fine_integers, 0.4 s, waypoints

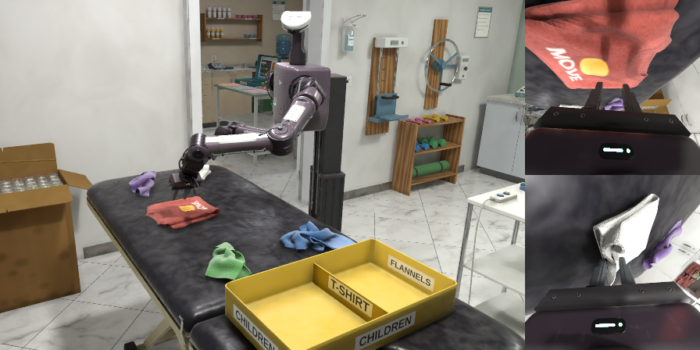R 450 -318 876, 65 27 -71, 38 70 61, 23. L 595 223 924, 22 -54 -81, 96 27 9, 35. Base. Camera 724 1973 1576, -24 -92 -31, -97 25 2
45035,-31811,87581,7968,23446,6708,2324,59489,22323,92440,15814,20272,-4045,3541,0,0,0

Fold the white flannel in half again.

43232,-34384,89312,7815,23495,6625,3553,59461,22284,92467,15814,20270,-4045,3541,-3,4,1
